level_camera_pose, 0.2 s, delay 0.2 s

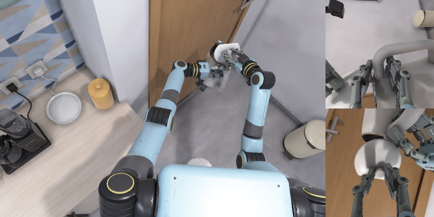R 340 873 640, -32 44 84, -81 32 -48, 22. L 351 973 610, 98 16 12, -17 99 3, 29. Camera 1240, 5 92 39, 100 -6 0
R585718410468544584419532452022 L588743402598516512483599503029

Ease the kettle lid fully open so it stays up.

R586718406467533589418537456042 L587742403598515513485599505000
